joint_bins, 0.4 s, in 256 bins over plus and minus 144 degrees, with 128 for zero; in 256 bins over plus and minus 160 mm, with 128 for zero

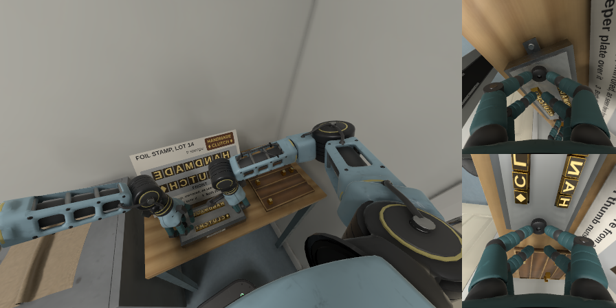R joints 77 48 -101 122 68 -94 76, 366 -204 909, 0 -29 -96, 100 2 0, 16, tips 18 -16 131, 19 16 130, -19 16 130, -19 -16 130. L joints 95 22 -118 104 -79 52 45, 379 -2 907, -13 -25 -96, 87 -49 0, 20, tips 18 18 131, 19 -18 131, -19 -11 129, -19 12 129. Torso joints 756. Base. Head -28 45. Camera 124 -39 1459, 62 -34 -71, -48 -88 0

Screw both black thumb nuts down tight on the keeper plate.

125 130 133 123 138 130 163 27 128 128 128 128 128 128 128 129 128 128 128 128 126 122 131 120 130 142 86 10 128 127 128 128 131 127 128 131 127 128 125 127 128 128 128 128 128 128
